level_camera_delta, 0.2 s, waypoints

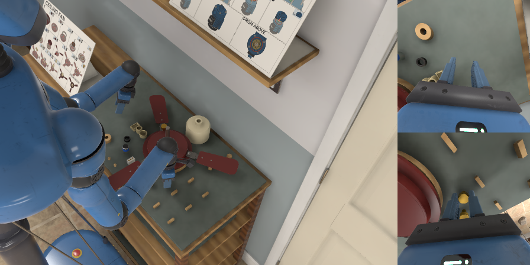R -37 1442 911, -1 100 0, 19 0 -98, 25. L -260 1396 1253, -28 96 -5, -15 1 99, 38. Base. Camera 2284, 5 78 63, 100 -6 0

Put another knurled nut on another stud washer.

R500500500500500500475 B500500500
